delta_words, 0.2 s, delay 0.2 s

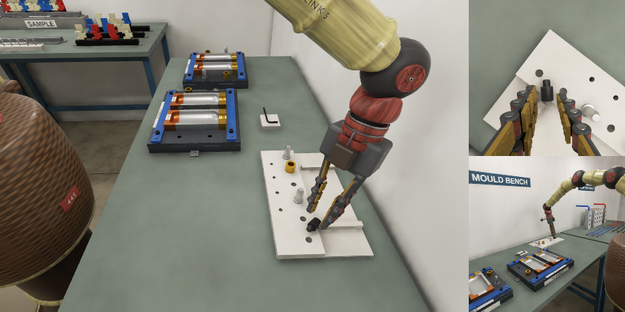R 173 412 296, -16 98 -14, -66 -1 75, 27. Camera 481, 0 67 74, 100 1 0

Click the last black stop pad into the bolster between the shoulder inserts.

R right 1 down 27 away 1 tipaway 0
